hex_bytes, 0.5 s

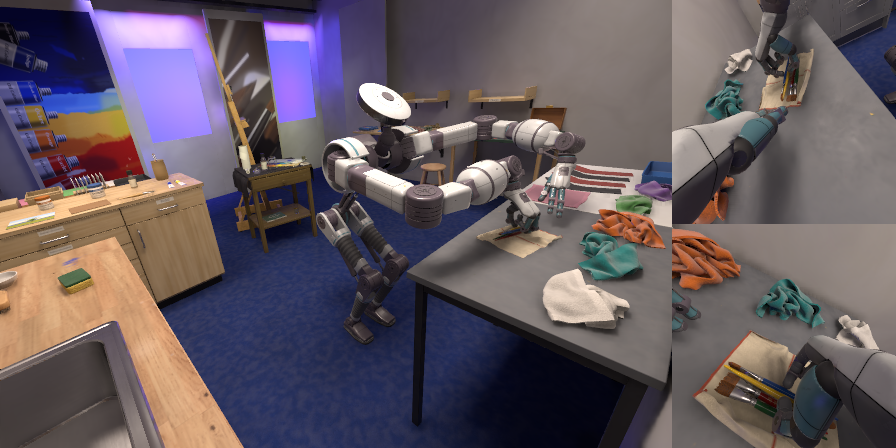R 675 577 1098, -6 98 17, 40 18 -90, 7, tips 24 37 133, 27 73 135, 9 56 81. L 916 543 1277, 12 97 21, 47 -24 85, 35, tips 73 -128 92, 38 -177 119, 6 -189 126. Base. Camera 1407, -3 41 91, 100 8 0

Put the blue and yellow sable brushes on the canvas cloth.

7FE8248C2800800800FFF800800800800800800800800800800800800800800800B5A800800800800800800800800800800800800
